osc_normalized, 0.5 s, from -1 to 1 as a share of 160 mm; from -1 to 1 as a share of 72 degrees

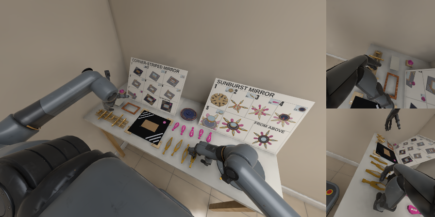R 377 3 22, -6 8 -99, 20 98 7, 19, tips 17 22 108, 26 71 109, 6 44 75, -13 40 67. L 375 509 164, 70 7 -71, 53 -72 45, 96, tips 17 13 122, 29 -106 123, 6 -107 125, -18 -107 121. Base. Camera 117 43 612, 57 36 -74, 54 -84 0

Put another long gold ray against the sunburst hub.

[0.015, 0.083, -0.038, 0.006, 0.004, -0.007, 0.61, 0.000, 0.000, 0.000, 0.000, 0.000, 0.000, 0.000, 0.000, 0.000, 0.000, 0.000, 0.000, 0.000, 0.000, 0.000, 0.000, 0.000, 0.000, -1.00, 0.000, 0.000, 0.000, 0.000, 0.000, 0.000, 0.000, 0.000, 0.000, 0.000, 0.000, 0.000, 0.000, 0.000, 0.000]
